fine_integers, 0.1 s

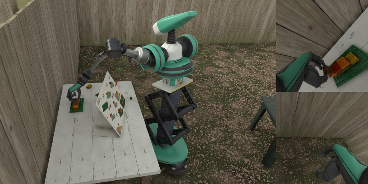R 561 -91 97, 1 0 -100, 98 21 1, 53, tips 15 13 124, 23 80 126, 6 81 125, -10 40 66, -21 39 60. L 344 666 96, -22 15 -96, -54 -84 -1, 24, tips 15 -25 124, 24 -65 126, 6 -63 126, -10 -42 56, -22 -42 51. Base. Camera -843 1176 1001, 60 -58 -55, -67 -74 5
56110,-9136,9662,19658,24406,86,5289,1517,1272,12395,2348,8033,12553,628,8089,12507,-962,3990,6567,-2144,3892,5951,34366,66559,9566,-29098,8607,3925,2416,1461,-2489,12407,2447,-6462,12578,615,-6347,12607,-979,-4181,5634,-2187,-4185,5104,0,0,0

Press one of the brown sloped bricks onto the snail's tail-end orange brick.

54250,-3153,8920,17557,25963,107,5288,1530,1280,12397,2340,7987,12548,625,8094,12503,-971,4053,6489,-2073,3885,5970,34201,66545,8865,-29219,8586,4021,926,1915,-4938,11658,2151,-5010,12127,567,-4996,11957,-991,-4191,5628,-2153,-4182,5097,-9,19,2
